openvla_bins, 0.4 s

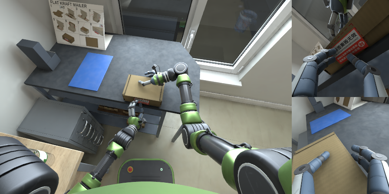R -12 -115 863, -72 -10 69, 58 -63 52, 54, tips 0 -36 146, 12 35 146, -12 33 146. L -50 42 834, 10 -91 41, 62 38 68, 27, tips 0 26 147, 12 -19 147, -12 -19 147. Base. Head 0 60. Camera 1600, 0 -50 -87

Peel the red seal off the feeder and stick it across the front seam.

128 128 128 128 128 128 79 128 128 128 128 128 128 128 129 128 128 125 130 129 128 128 44 128 124 127 128 128 128 128 128 128 128 128 128 128 128
